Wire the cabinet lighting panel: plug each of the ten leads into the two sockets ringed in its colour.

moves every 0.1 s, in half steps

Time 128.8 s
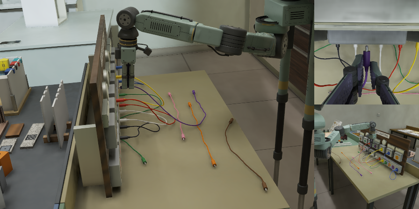C524 R461635604490599499489499599011e554595588

R492500499
R492500499
R492500499
R492500501498500502500
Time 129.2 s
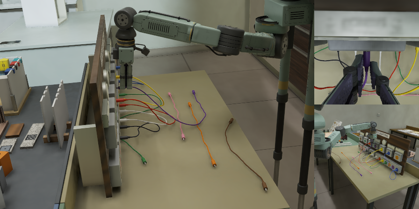C524 R459635604490600499489500599011e552595590

R490500501
R488500499500500502500
R486500498
R484500498
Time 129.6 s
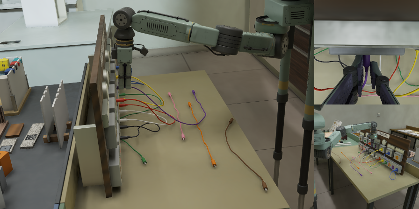C524 R458635604490600499489500599011e550596591

R484502500500500504500
R486502500
hold
hold
R494500499
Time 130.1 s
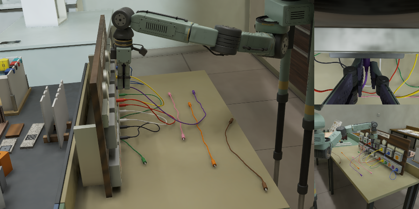C524 R457635604490599499489500599011e550596591

R498500500500500502500
R500500500500500500500
R502500500
hold
hold
